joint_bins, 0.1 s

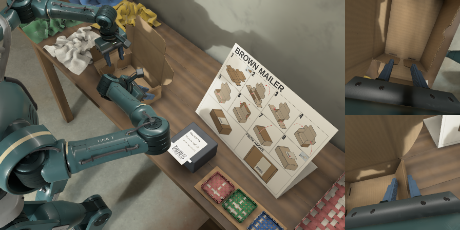R joints 89 30 -106 113 -142 80 -78, 522 -97 49, 70 -8 -71, -12 -99 0, 28. L joints 89 24 -90 80 89 -90 -40, 526 101 75, 1 0 -100, -99 10 -1, 46. Torso joints 310. Base. Camera 8 -779 1094, 40 43 -81, 73 -68 0

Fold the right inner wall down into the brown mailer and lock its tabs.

127 128 127 128 127 127 129 58 128 128 128 128 128 128 128 112 128 128 128 128
